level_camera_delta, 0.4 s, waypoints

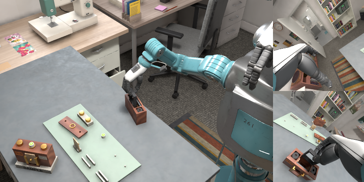R -22 898 1015, -4 100 -2, -91 -4 -40, 9, tips 15 35 125, 23 59 125, 7 58 126. L 286 434 556, -7 99 -8, 66 11 74, 96, tips 15 12 123, 21 -106 124, 4 -106 125. Base. Camera 1048, 0 66 75, 100 1 0

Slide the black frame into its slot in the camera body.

R500512500501497497491t502519493i498491497m499490495 L500500500 B500500500
